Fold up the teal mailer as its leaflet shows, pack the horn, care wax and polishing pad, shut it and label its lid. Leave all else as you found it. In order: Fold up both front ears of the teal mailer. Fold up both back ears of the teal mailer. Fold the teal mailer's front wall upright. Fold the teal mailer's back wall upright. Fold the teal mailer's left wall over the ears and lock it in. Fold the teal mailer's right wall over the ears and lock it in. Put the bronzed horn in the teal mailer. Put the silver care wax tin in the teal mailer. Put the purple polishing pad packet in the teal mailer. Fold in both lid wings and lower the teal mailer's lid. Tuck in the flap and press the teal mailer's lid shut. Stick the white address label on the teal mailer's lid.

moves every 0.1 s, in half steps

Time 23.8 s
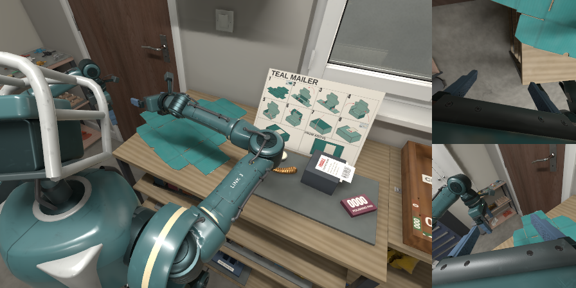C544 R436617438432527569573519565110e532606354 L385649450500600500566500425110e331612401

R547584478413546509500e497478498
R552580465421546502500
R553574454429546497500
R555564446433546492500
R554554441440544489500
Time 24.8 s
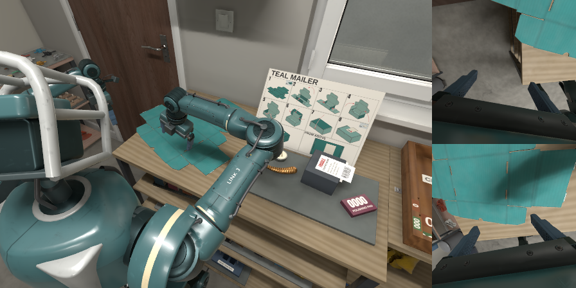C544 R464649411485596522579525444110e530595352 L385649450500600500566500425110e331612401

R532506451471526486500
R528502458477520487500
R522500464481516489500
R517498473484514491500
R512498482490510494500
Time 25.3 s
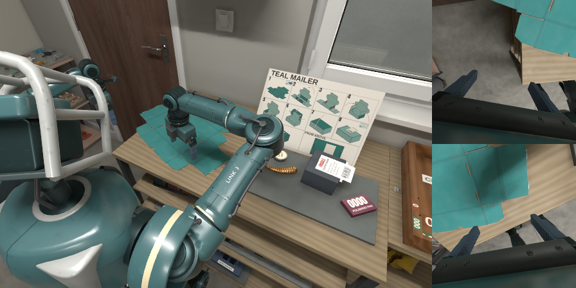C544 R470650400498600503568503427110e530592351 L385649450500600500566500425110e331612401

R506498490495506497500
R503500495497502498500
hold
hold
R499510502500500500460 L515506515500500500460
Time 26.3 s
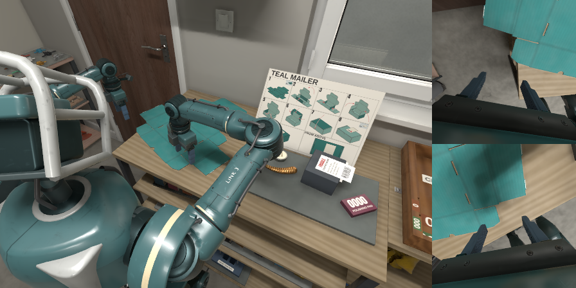C544 R471658399500600500566500425071e530596352 L397654463500600499566499425071e346612410

R500540500500500500460 L550542551502500501460
R500538500500498500460 L541552541502500501460e559514521
R500534500500500500460 L526554528502500501460e537514512
R500526500500500500460 L514548512501500498460e514514503
R498514499500500500465 L503530502501500498465e500510500
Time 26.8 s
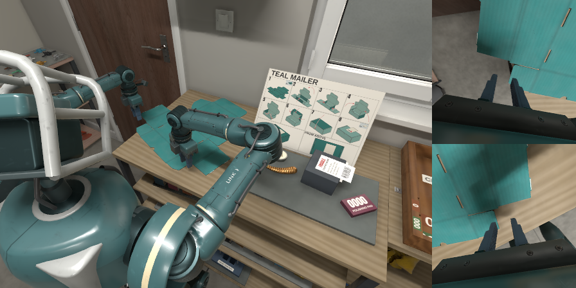C544 R471668399500600500566500425026e530601354 L407666472499600499566500425026e359616415

Le499506502
L500498500
hold
hold
hold
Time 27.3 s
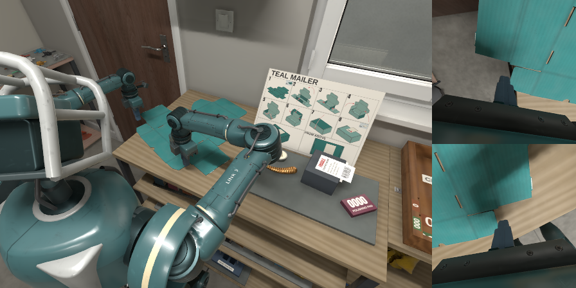C544 R471668399500600500566500425000e530601354 L407668472500600500566500425000e359617415

R499508502 L502514501
R499518502 L503528502
R498526503 L502536501
R499530502 L500534500
R500528500 L500520500
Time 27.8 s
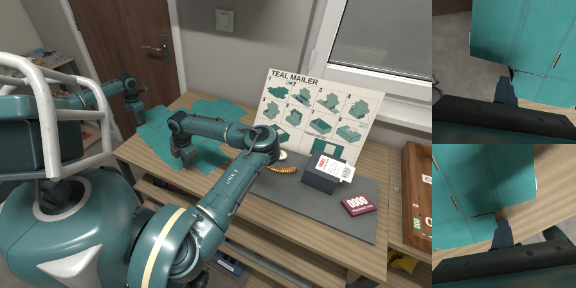C544 R471673399500600500566500425000e530604355 L407674472500600500566500425000e359620415

R499522502 L503508499
R491512509 L508500490
R485504515 L513500484
R489502512 L510496487
L505494491
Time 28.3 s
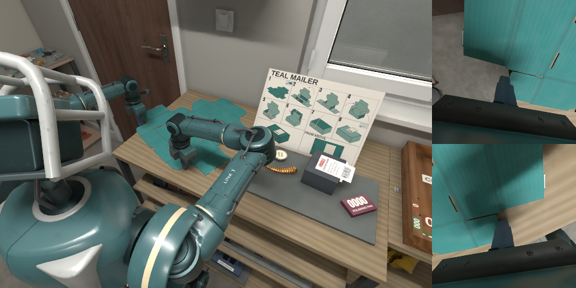C544 R469676401501600500566499425000e528606357 L409675471499600500566501425000e358620415

R499502497501496503500 L503494479498498499500
R504502489501492503500 L500498463498494499500
R509502475502490501500 L499500444497492498500
R511502467502488501500 L497500432497490498500e453494485
R512502466501488503500e523492479 L497500427497488498500
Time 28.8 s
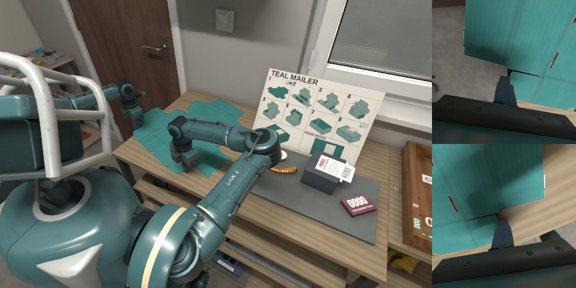C544 R472676396501600500571499430000e532605354 L406674461498600501571502430000e350620412

R512502466501488503500 L498498426497488498500
R512502466501486503500 L498498426497488498500
R511502467501486503500 L498500426495488497500
R511502467500486500500 L501500425495490497500
R511502467500486500500 L501500425495490497500
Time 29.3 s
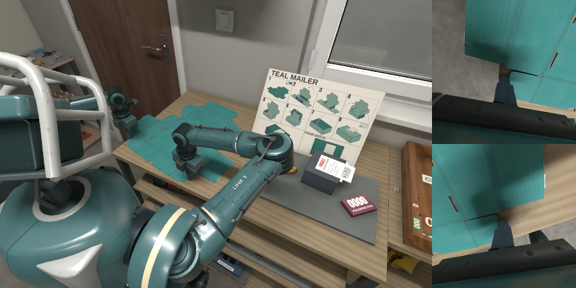C544 R476676387501600500579499439000e538604348 L403674444498600501579502439000e338619406

R510502466501488503500 L499500424495488497500
R509502468501488503500 L501502425497488498500
R510500469501486503500 L502502426497488498500
R509500471501486503500 L502502426495490497500
R506500476501488503500 L504502436496490495500
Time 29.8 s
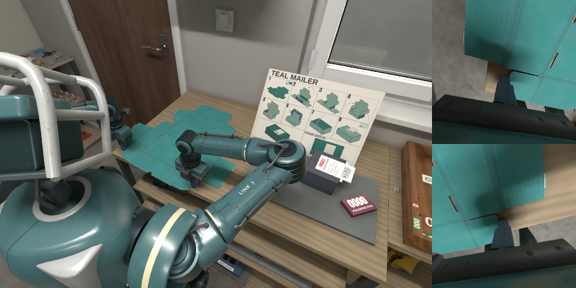C544 R480676378500600500586500448000e543604342 L401675426498600501586502449000e331620401

R501500482501492503500 L505502450497492496500
R499500490501496503500 L506502469
L509500484
R495500502501498503500
hold
hold
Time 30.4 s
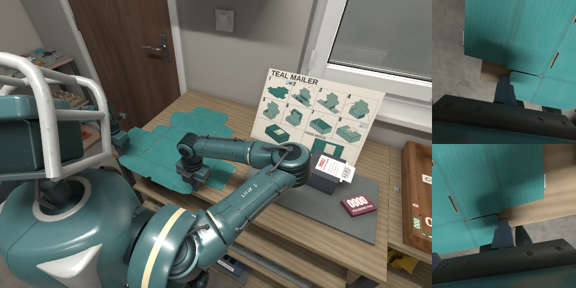C544 R481676375501600500588499452000e545604340 L400675420498600501588502452000e329620400

R490500506 L509500496
R488500509 L506502497
hold
R488498509
R488486509 L509500496
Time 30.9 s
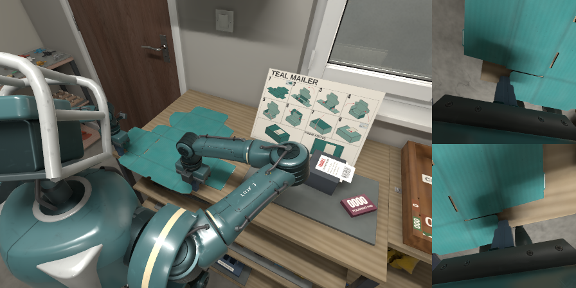C544 R481676376502600499588498452000e544604340 L400675420498600501588502452000e329620399

R486472508
R481458510
R476450514
R470450517e482470511 L507500495
R463460521 L505500498
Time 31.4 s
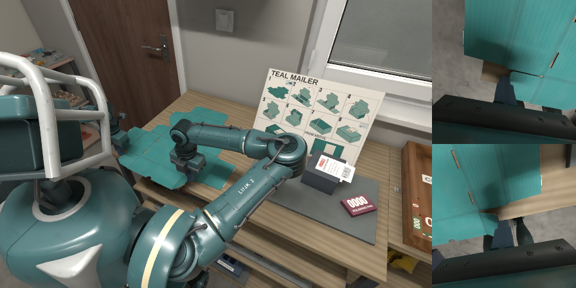C544 R478665378501600499588499452000e542598342 L400675421498600501588502452000e328620399

R457478524
R452494528
R453512527
R457518524 L501500498498500499500
R461528521
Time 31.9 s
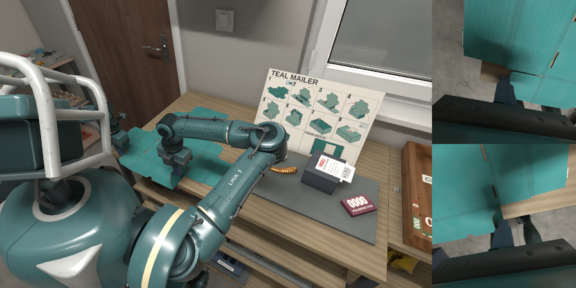C544 R465665385500600500588500452000e533598351 L400675420499600500588501452000e328620399

R466536520
R471544516
R477544512
R487532507e486510513
R496518503 L503500499
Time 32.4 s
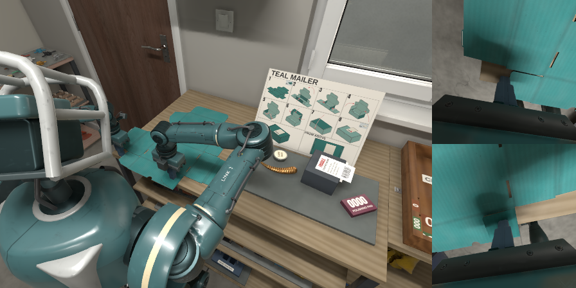C544 R459674388500600500588500452000e526602358 L400675420499600500588501452000e328620399

R497508501 L509500496
R496506503 L516500493
L516500493
L516498493
R494506503 L516486493
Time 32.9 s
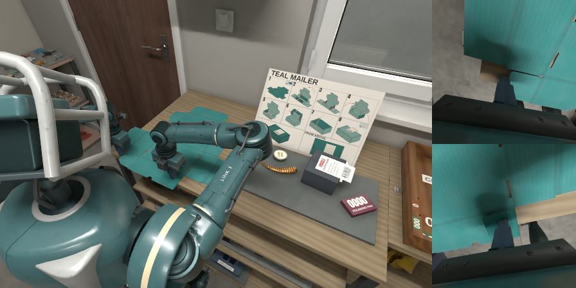C544 R459674388500600500588500452000e526602358 L401675420498600501588503453000e329620400

L518472492
L522460489
L525454489e514478508
R497506501 L531454485
R500506500 L538460482
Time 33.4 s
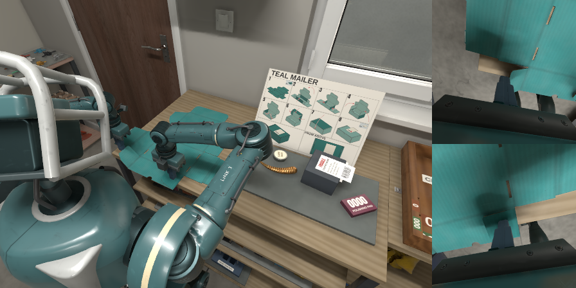C544 R459674388500600500588500452000e525602358 L404664418498600500588502452000e332616402

L542478478
L548494476
L546510475
L545520477
L538530480
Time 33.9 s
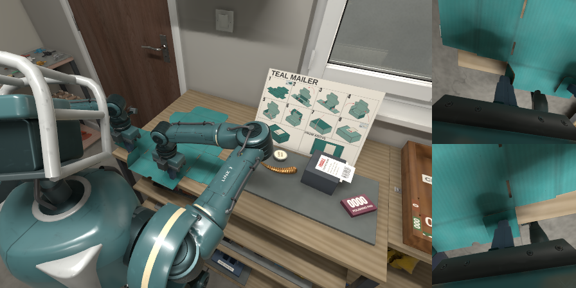C544 R459674388499600500588501452000e526602358 L417664411499600500588501452000e342615408

L533538482
L528544483
L523544488
L513532493498500499500
L503518499
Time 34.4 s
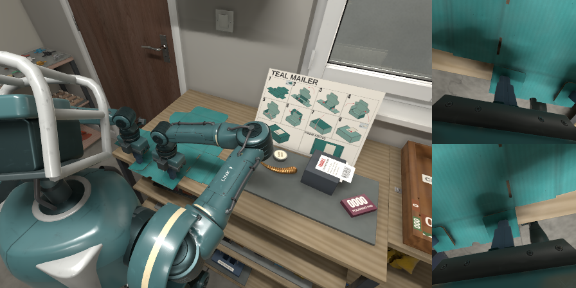C544 R459674388499600500588501452000e526602358 L423674408500600500588500452000e348620411

hold
hold
R512486495 L489484508
R527466485 L475464516
R550456475 L453456531
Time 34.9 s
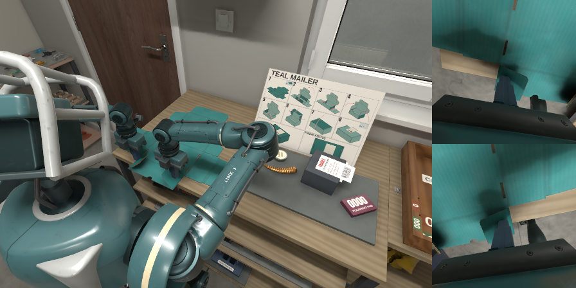C544 R463670386499600500588501452000e529601355 L419669410500600499588500452000e345619410

R569460474 L441460545
R577476502 L460476567e470486483
R578490537 L487492584e502490501
R574502560 L509502594e526498515
R568506568 L520506596502500501500e545498523
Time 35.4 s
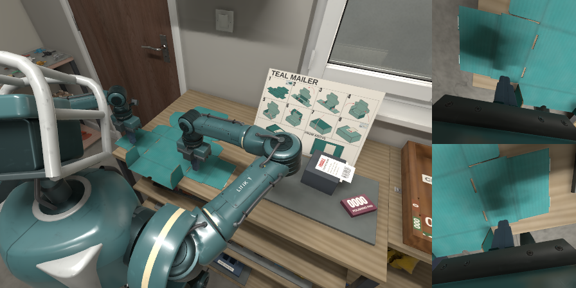C544 R483666393499600500588501452000e540600344 L414665431500600499588500452000e341616408

R567506569 L524508596
R567506569e496506507 L525508594
R566506571 L525508594
R564508570 L525510594
R563516567 L525518592
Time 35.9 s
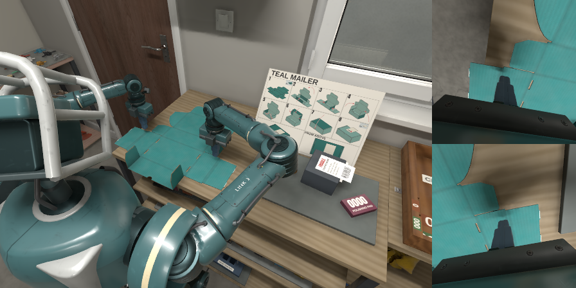C544 R501667411499600500588501452000e539604346 L420667456500600499588500452000e356616414

R557526562 L521528581
R535540540 L513540551
R513548514 L505548519
R499532502 L503534504
R500512500
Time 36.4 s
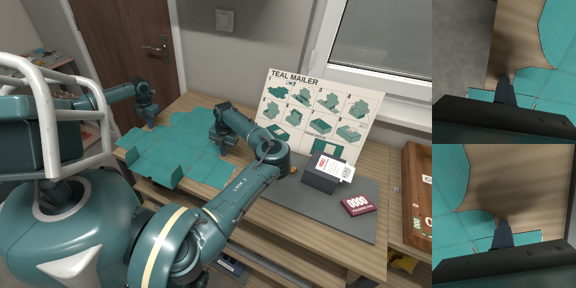C544 R507676418500600500588501452000e537610350 L422675465500600499588500452000e366621416

hold
hold
R487502511e486494513 L514504496
R478500520 L524502490
R480500516 L521502491
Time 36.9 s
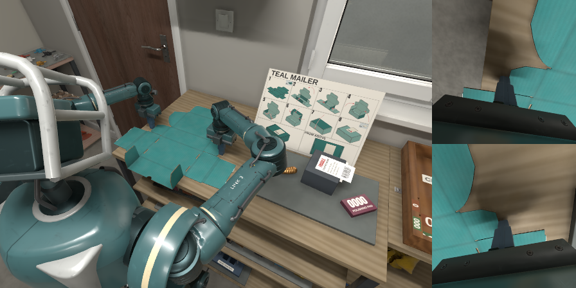C544 R505676420500600500588500452000e535610352 L424675465499600500588501452000e367621416

R490498506
R490486506
R489472508
R483456509
R475450511
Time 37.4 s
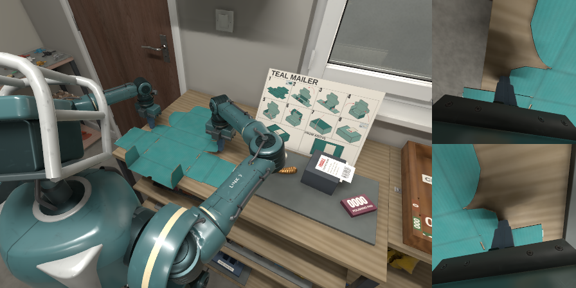C544 R505671421501600500588499452000e534608353 L424675465499600500588501452000e367621416

R469452515 L509502496
R462458518 L506502497
R456476521
R451494526
R449514526e460506530
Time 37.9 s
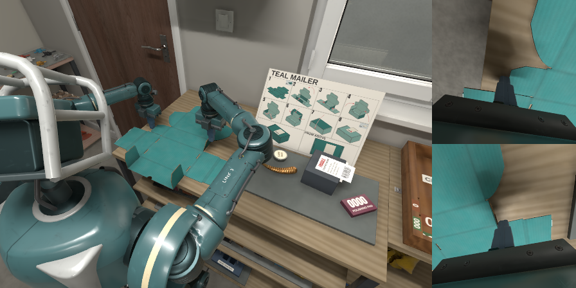C544 R494662427500600500588500452000e526604358 L424675465499600500588501452000e367621416

R456522526e459504528
R461530521e463510525
R464536519e470522520
R471542516e473524519
R477544512e478524515
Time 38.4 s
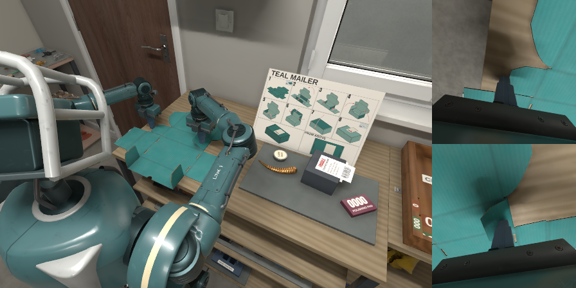C544 R484671432499600500588500452000e517608364 L424675465499600500588500452000e367621416

R489534508
R496520503
R499508502 L513500493
R496506503 L519500490
L522500489
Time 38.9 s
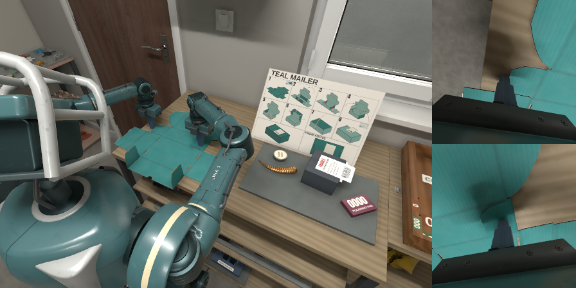C544 R483674432500600500588500452000e515611365 L424675465498600500588501453000e367621416

hold
L520488488
L522472489e505482503
L527458488
L531452485
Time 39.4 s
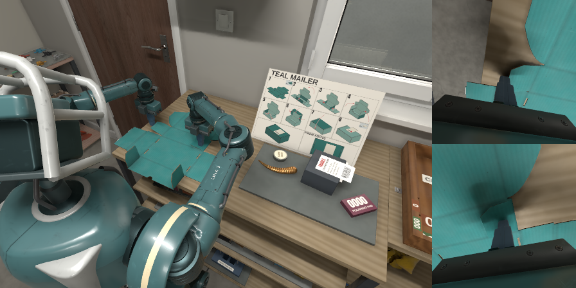C544 R483674433500600500588500452000e515611365 L426668464498600500588502453000e368617416

R497506501 L538452482
R500506500 L544460479
L549480477
L553498475
L554518473
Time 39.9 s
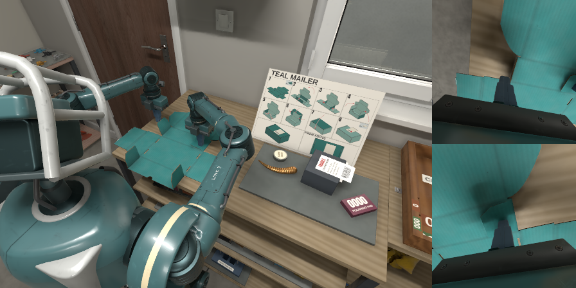C544 R483674433499600501588501452000e516611365 L437661458499600499588501452000e374614417

L546522475
L542528478
L536538481e521510500
L529544484
L523544488
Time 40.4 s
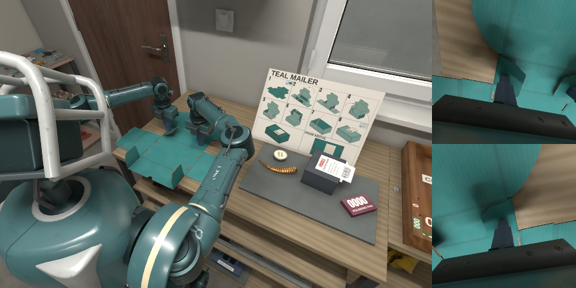C544 R483674433499600501588501452000e516611365 L446669453500600500588500452000e380617417

L513534493
L504518497
L500508500
hold
hold
R516484493 L487486507
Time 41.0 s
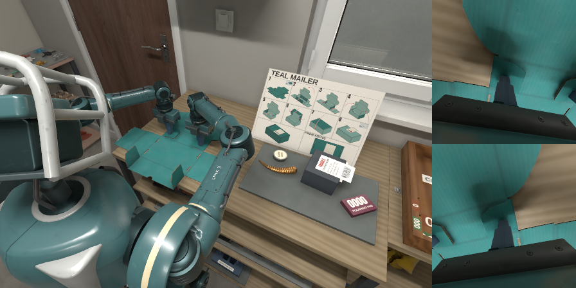C544 R483674433499600501588501452000e516611365 L447673452500600500588500452000e381619417

R532460484 L471464516
R554442468 L447448525
R560438453 L433444522
R529434448 L445440488
R489434446498494499540e526454469 L474438449500500500540e452468492
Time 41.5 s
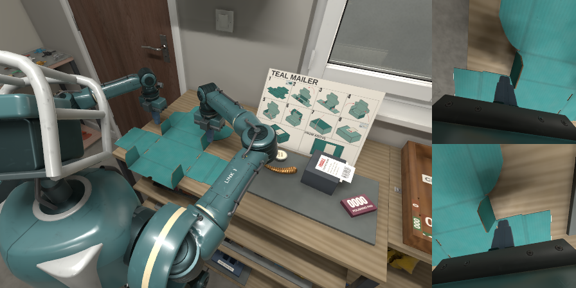C544 R493658422499600501588501453000e529603356 L434659453500600500588500452000e370614417

R472456452499466497540 L504460422500500500540
R471484458499440497540 L529490411499500502540
R465500455499428497540 L547512407499500502540
R455502445501426498540 L550518411500500500540
R452500439501426498540e511494488 L544518426498500499540
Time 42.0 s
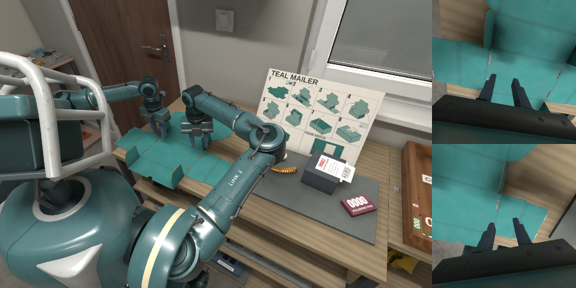C544 R483655408502600502600498509043e532599352 L443658430500600500588501452039e369612416

R453500437500426496540e504490493 L533514445498500499540
R453502437500426496539e503494495 L518508469498500499540
R452502439499426497500e501498498 L506504490500500500540
R452500439499426497500e500498500 L501502498500500500539
R452500439499430497500e495498504
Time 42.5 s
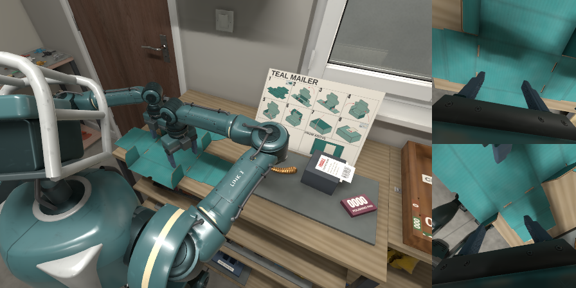C544 R470655391504600505570494571086e533597350 L446659424500600500588500452084e372613417

R459502447499440497500e495498504 L499500502
R470502460500452500500
R484500480500474500500
R495500493
hold
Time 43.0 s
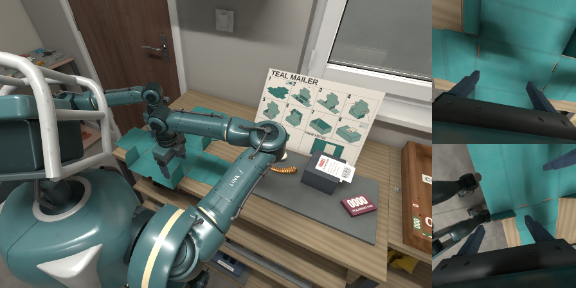C544 R465655384503600506547493588086e532597351 L446659424500600500588500452101e372613417

hold
R499516502500500500500 L500520500499500502500
R499534502500498500500 L498544499501498503500
R499552502 L498566499501498503500e502520501
R500558500 L498574499503498504500
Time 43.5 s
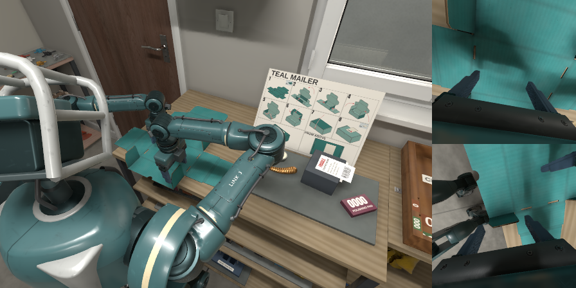C544 R464663384503600506546493588086e532601352 L446670424498600500588502453101e372616417

R498552499 L498570499
R501540503 L500554500501500503500
R505524512 L500540500
R512510523
R510498519
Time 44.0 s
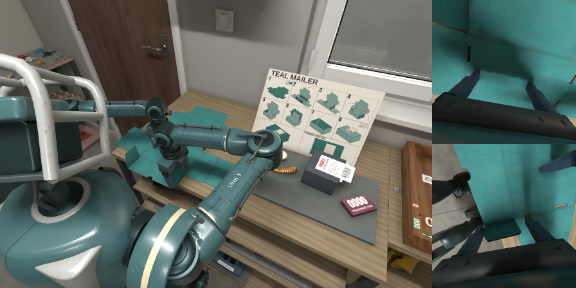C544 R465670386503600506546493588087e532606354 L446674424499600501588501453100e372620417

R507488513
R509478517e503482495
R514468524e501476494
R521460537
R527458550
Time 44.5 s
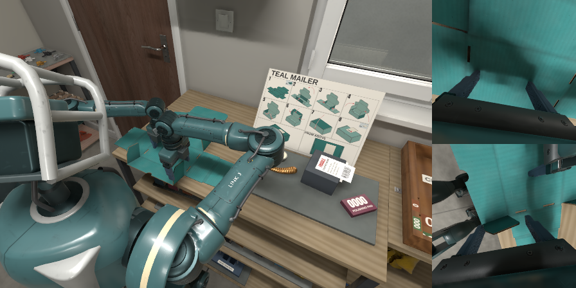C544 R466663389502600505546495589087e532602353 L446674424499600501588501453100e372619417

R532464561
R535476568
R537490569
R537502569
R531512559
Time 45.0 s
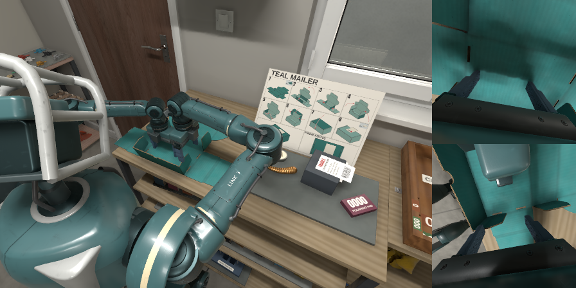C544 R474656404502600505546495589087e531602354 L446674424499600501588501453100e372619417

R523516545 L500534500
R512514527 L498510499
R507510513 L499480497
L495438488
L488404480
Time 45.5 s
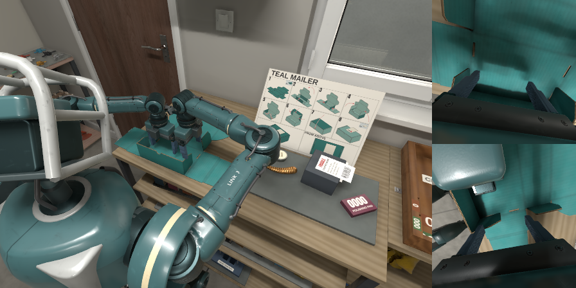C544 R477657409502600504546495589087e530603355 L446669423497600501588503453101e372617417

L479404463
L474422449
L469458444e473474494
L471490449e475488495
L483504470e483496497
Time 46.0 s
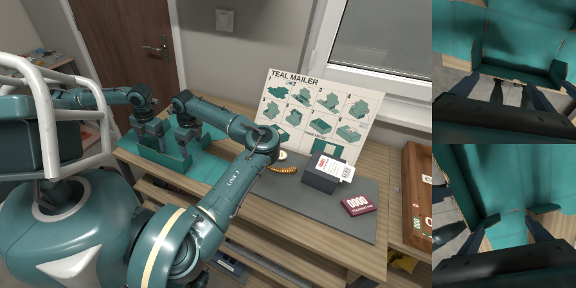C544 R477657409502600504546495589087e530603355 L439652410496600502588504453101e366609416

hold
L500502500
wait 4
L501502503
hold
hold
L502502501
hold
L501506503
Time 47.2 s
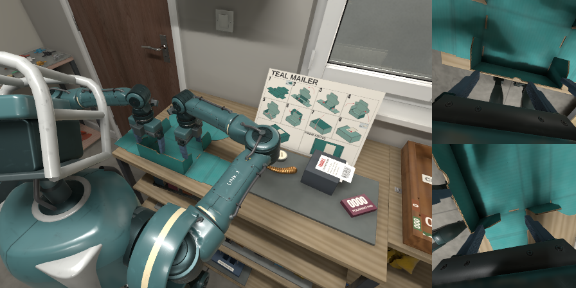C544 R477657409502600504546495589087e530603355 L438653409496600501588504453101e366608415

L501516503
L501526503
L502532501
R505496512503500499500 L502532501
R509476521499500502500e493484501 L500536500
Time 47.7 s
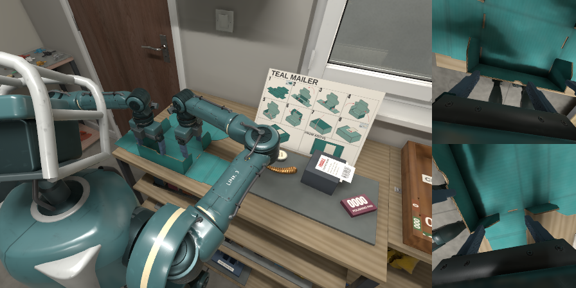C544 R477656410502600504546495589086e530603355 L438656409499600501588501453100e365611416

R521468539494500503500 L500538500
R535478565491500504500
R542494581487500507500
R544504582487500507500
R539522570491500504500
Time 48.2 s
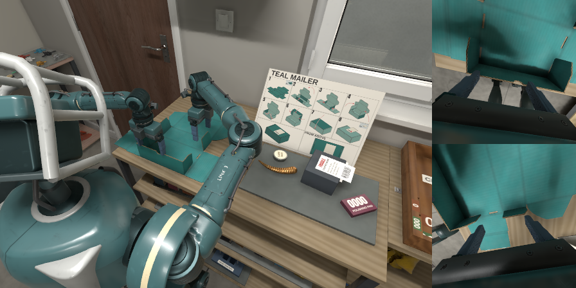C544 R487653427497600495546506588086e520604361 L438656409499600501588501453100e364611416

R524560543496500503500
R510584519e491534511
R504582509e500530504
R500558500e506524501
R495530488
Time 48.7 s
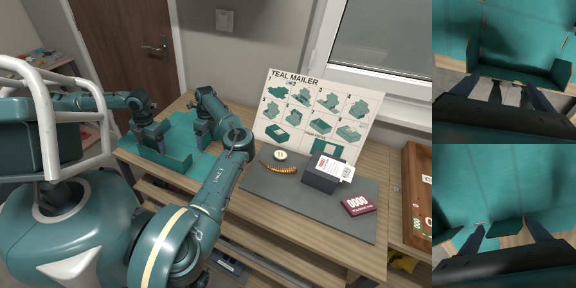C544 R489670430497600494546507588086e517612364 L438656409499600501588501453100e364611415

R491506483
R492496489
R492490489
R488480484
R484470475
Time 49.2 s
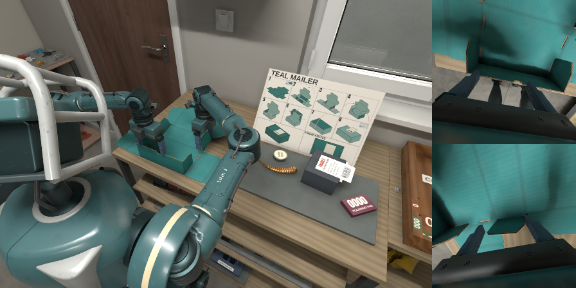C544 R488665428498600496547504588088e520610362 L438656409499600501588501453100e364611415

R479464463
R472466452
R467472445
R466486438
R466500438497500501500
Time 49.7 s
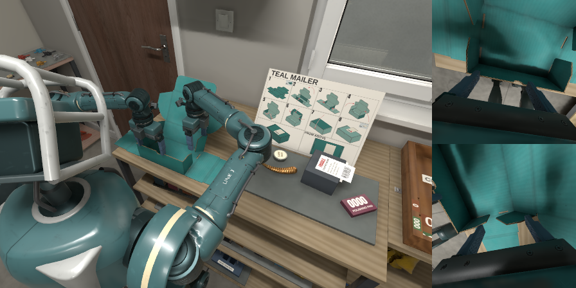C544 R481656416498600497547504588087e526605358 L438656409499600501588501453100e364611415

R469510441500500500500e519488486
R473518453498498499500e517494486 L500538500
R482520467498498499492
R492522486497500501500
R498522499
